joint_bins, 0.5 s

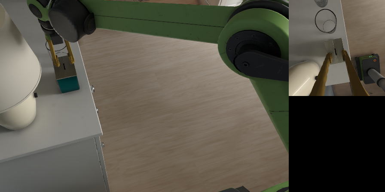R joints -39 43 111 -4 86 -140, 745 555 987, 8 0 -100, 0 -100 0, 34. Torso joints 223. Camera 58 525 1722, 52 -21 -83, -31 -95 5

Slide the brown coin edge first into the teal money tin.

133 113 121 128 128 123 132 128
